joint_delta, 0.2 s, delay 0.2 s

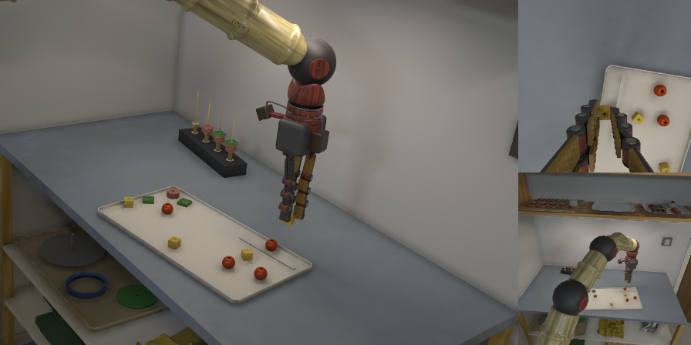R joints 11 41 17 59 0 62 46, 768 -145 96, 0 -1 -100, -84 -54 1, 15. Torso joints 29. Base. Camera 134 -1196 691, 43 81 -40, 90 -42 12

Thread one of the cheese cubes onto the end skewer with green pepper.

R495499500501501502494495 B500500500
